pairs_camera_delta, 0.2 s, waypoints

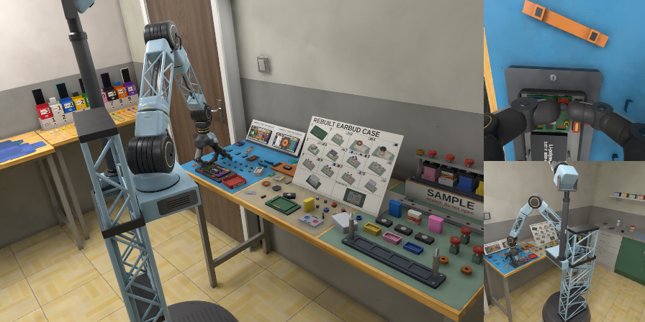R -168 15 2043, 11 91 41, 78 -34 53, 6, tips 0 -16 158, 30 116 165, 0 13 160, -30 116 165. Camera 851, -12 -91 -41

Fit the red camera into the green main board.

position x=+0 y=+0 z=+0 grip=-2 thumb thumb_x=+0 thumb_y=+1 thumb_z=-1 index index_x=+0 index_y=+2 index_z=-2 middle middle_x=+0 middle_y=-1 middle_z=-1 ring ring_x=+0 ring_y=+2 ring_z=-2
